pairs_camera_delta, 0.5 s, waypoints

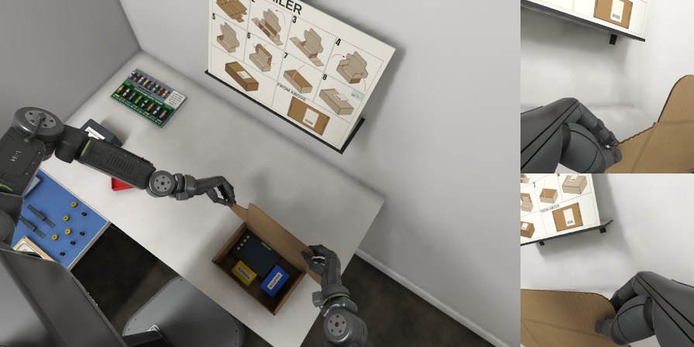R 114 195 845, -65 -25 72, 62 -73 30, 0, tips 13 35 104, 15 44 105, 6 44 105, -11 44 102, -23 41 92. L -80 78 958, 64 68 34, -62 73 -29, 0, tips 14 -31 103, 18 -41 105, 2 -40 104, -11 -39 103, -23 -40 92. Base. Camera 1112, 0 -37 -93

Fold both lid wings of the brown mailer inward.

R: position x=-9 y=+10 z=-4 rotation rx=+1.7 ry=+1.5 rz=-0.6 thumb thumb_x=+4 thumb_y=+29 thumb_z=-16 index index_x=+1 index_y=-16 index_z=-7 middle middle_x=-2 middle_y=-8 middle_z=-4 ring ring_x=+1 ring_y=-4 ring_z=-2 little little_x=+0 little_y=+0 little_z=+0 | L: position x=-7 y=+10 z=-2 rotation rx=+0.5 ry=-3.3 rz=-8.4 thumb thumb_x=+3 thumb_y=-26 thumb_z=-14 index index_x=-2 index_y=+17 index_z=-9 middle middle_x=+2 middle_y=+6 middle_z=-3 ring ring_x=+1 ring_y=+5 ring_z=-3 little little_x=+0 little_y=+0 little_z=+0
